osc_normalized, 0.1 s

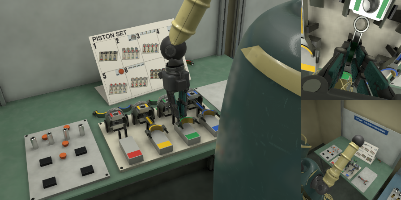R 595 -155 70, -16 3 -99, -20 -98 0, 15. Base. Camera -108 410 675, 72 -46 -52, -56 -82 -5

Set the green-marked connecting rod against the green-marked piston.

[0.009, -0.001, 0.003, 0.000, 0.000, 0.000, 1.00, 0.000, 0.000, 0.000]
